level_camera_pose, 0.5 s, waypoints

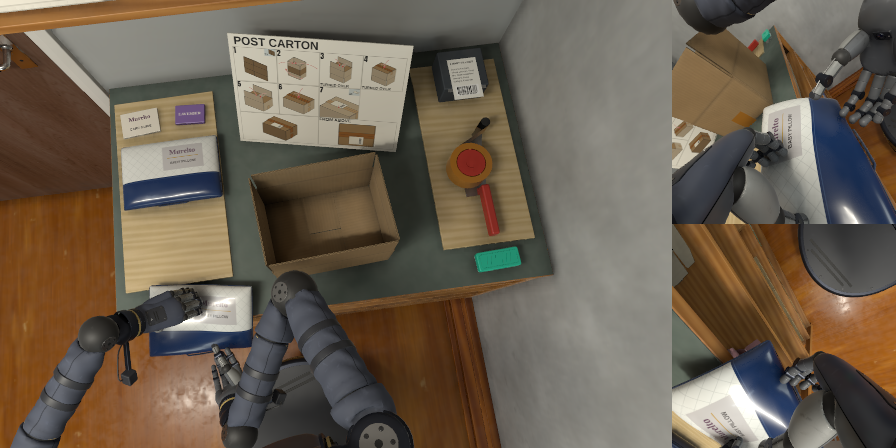R -267 1201 -35, -49 16 86, 7 99 -15, 74, tips 15 0 125, 21 86 126, 4 93 126, -13 94 121, -27 93 108. L -366 1174 53, -5 99 13, -94 0 -35, 73, tips 15 -3 124, 23 -91 125, 5 -92 126, -13 -91 122, -28 -93 108. Base. Camera 2034, 0 97 23, 100 0 0
R433800241451516586507599485074t500500500i500500500m500500500r500500500l500500500 L408794263495599513406500465073t500500500i500500500m500500500r500500500l500500500 B500500500

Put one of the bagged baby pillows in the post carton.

R433801242451517585507598484081i499515498l500502500 L408794264495599513407500465073i498500500m500501499
